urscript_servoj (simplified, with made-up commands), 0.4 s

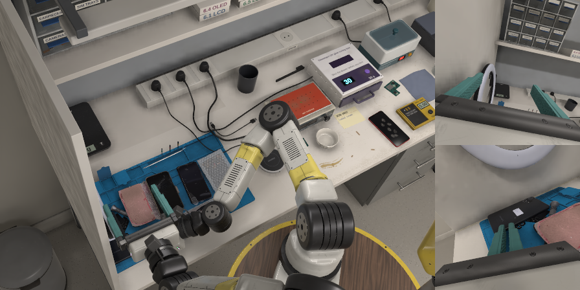R joints 69 89 56 140 -9 -50 87, 577 -85 18, 83 38 -41, 42 -91 0, 9. L joints -16 5 -10 142 128 52 20, 554 -44 381, 68 -72 -14, -73 -69 -2, 110. Camera 297 470 1474, 8 -55 -83, -97 -25 8
right: servoj([1.2079, 1.5617, 0.9740, 2.4461, -0.1516, -0.8789, 1.5114])
right: rq_move(234)
left: servoj([-0.2742, 0.0819, -0.1791, 2.4743, 2.2345, 0.9146, 0.3421])
left: rq_move(0)

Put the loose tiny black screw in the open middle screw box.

right: servoj([1.2043, 1.5600, 0.9740, 2.4441, -0.1481, -0.8798, 1.5111])
right: rq_move(241)
